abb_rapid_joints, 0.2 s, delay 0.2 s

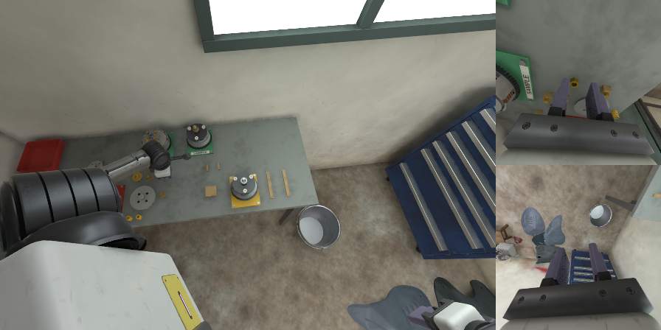R joints 98 56 -105 129 -92 80 -98, 400 -230 429, 0 0 -100, 16 99 1, 35. L joints -43 33 20 100 38 -73 146, 117 532 65, -10 4 -99, -40 -92 0, 30. Torso joints 572. Base. Head 54 65. Camera 195 49 899, 25 34 -91, 81 -58 0
T_ROB_R: MoveAbsJ [98.2,56.0,-105.1,129.1,-91.8,80.4,-97.9], vmax, fine, tool0;
T_ROB_R: g_MoveTo 35.1;
T_ROB_L: MoveAbsJ [-42.8,33.1,19.7,100.4,37.5,-72.8,146.3], vmax, fine, tool0;
T_ROB_L: g_MoveTo 30.1;
Set_torso [571.7];
Set_base [0.0,0.0,0.0];
Set_head [54.4,65.1];

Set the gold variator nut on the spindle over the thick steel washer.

T_ROB_L: MoveAbsJ [-41.7,31.8,20.2,95.4,37.1,-70.4,146.1], vmax, fine, tool0;
Set_base [0.0,0.1,0.0];
